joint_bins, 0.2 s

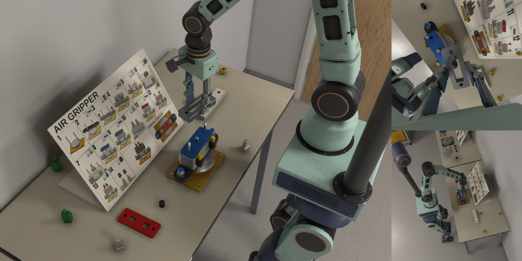R joints -2 13 3 126 -2 40 -70, 398 29 209, 0 -1 -100, 97 -23 0, 47. Torso joints 435. Base. Camera -53 844 1054, 34 -61 -72, -87 -50 1

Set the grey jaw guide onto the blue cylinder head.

117 123 139 138 125 124 125 71 128 128 128 128
